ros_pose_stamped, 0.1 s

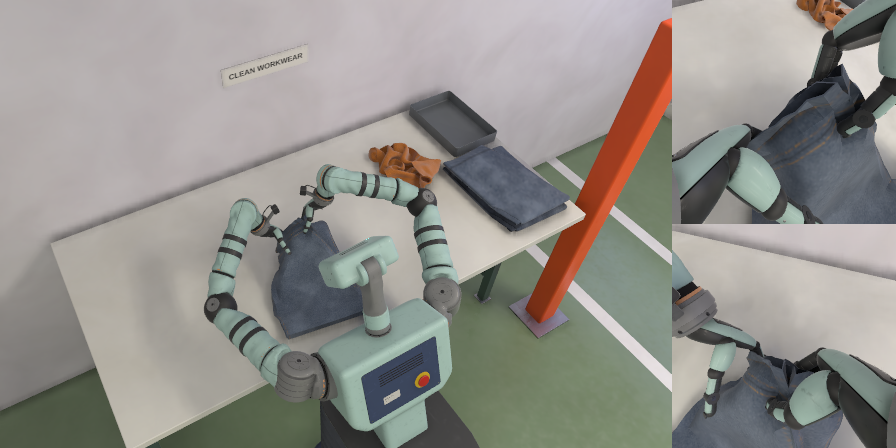R 566 -26 161, -44 53 -73, 79 -16 -59, 19, tips 15 31 103, 17 72 108, 3 52 107. L 561 29 105, -79 -30 -54, -62 43 66, 81, tips 13 10 103, 17 -80 106, 3 -90 105. Base. Camera -496 550 1554, 56 -36 -75, -52 -86 3
right_pose: {position: {x: 0.5657, y: -0.0263, z: 0.1607}, orientation: {x: -0.760, y: -0.536, z: 0.028, w: 0.368}}
right_gripper: {position: 0.0188}
right_thumb: {thumb_x: 0.0155, thumb_y: 0.0307, thumb_z: 0.1027}
right_index: {index_x: 0.0173, index_y: 0.0723, index_z: 0.1082}
right_middle: {middle_x: 0.0026, middle_y: 0.0519, middle_z: 0.1073}
left_pose: {position: {x: 0.5612, y: 0.0294, z: 0.1048}, orientation: {x: 0.520, y: -0.706, z: -0.126, w: 0.465}}
left_gripper: {position: 0.0806}
left_thumb: {thumb_x: 0.0128, thumb_y: 0.0100, thumb_z: 0.1031}
left_index: {index_x: 0.0173, index_y: -0.0805, index_z: 0.1061}
left_middle: {middle_x: 0.0032, middle_y: -0.0898, middle_z: 0.1055}
base: {forward: 0.0000, left: 0.0000, turn_left: 0.000}

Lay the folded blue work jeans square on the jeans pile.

right_pose: {position: {x: 0.5659, y: -0.0265, z: 0.1617}, orientation: {x: -0.760, y: -0.536, z: 0.028, w: 0.368}}
right_gripper: {position: 0.0042}
right_thumb: {thumb_x: 0.0141, thumb_y: 0.0404, thumb_z: 0.0989}
right_index: {index_x: 0.0176, index_y: 0.0735, index_z: 0.1076}
right_middle: {middle_x: 0.0037, middle_y: 0.0403, middle_z: 0.1022}
left_pose: {position: {x: 0.5620, y: 0.0320, z: 0.1090}, orientation: {x: 0.533, y: -0.701, z: -0.121, w: 0.458}}
left_thumb: {thumb_x: 0.0122, thumb_y: 0.0109, thumb_z: 0.1031}
left_index: {index_x: 0.0173, index_y: -0.0807, index_z: 0.1053}
left_middle: {middle_x: 0.0032, middle_y: -0.0897, middle_z: 0.1055}
